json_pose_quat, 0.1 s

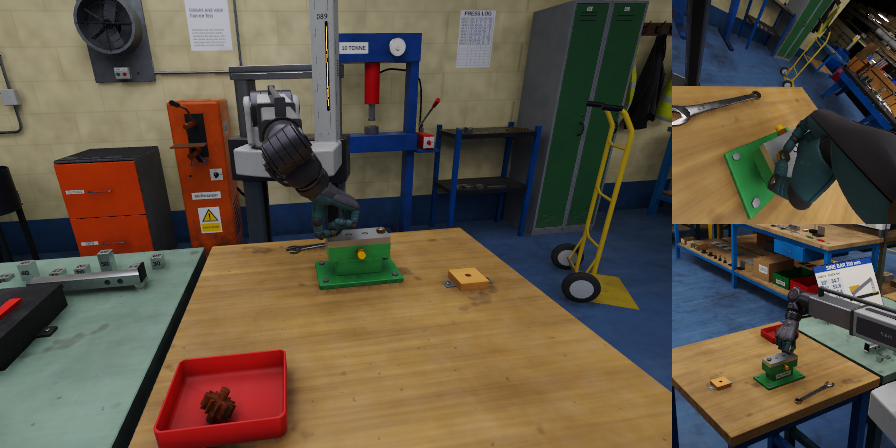R 596 297 93, 0 -1 -100, -73 68 0, 0, tips 18 33 104, 19 61 104, 7 34 82, -8 30 74, -17 31 66. Base. Camera 1295 414 394, -92 -15 -36, -15 99 -2
{"arm": {"position": [0.596, 0.297, 0.093], "rotation": [0.004, 0.401, -0.916, 0.003], "gripper": 0.000, "thumb": [0.018, 0.033, 0.104], "index": [0.019, 0.061, 0.104], "middle": [0.007, 0.034, 0.082], "ring": [-0.008, 0.030, 0.074], "little": [-0.017, 0.031, 0.066]}, "base": [0.000, 0.000, 0.000]}

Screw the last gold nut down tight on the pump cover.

{"arm": {"position": [0.596, 0.296, 0.093], "rotation": [0.002, 0.198, -0.980, 0.003], "thumb": [0.018, 0.038, 0.101], "index": [0.020, 0.054, 0.101], "middle": [0.007, 0.033, 0.078], "ring": [-0.008, 0.030, 0.071], "little": [-0.016, 0.030, 0.062]}}
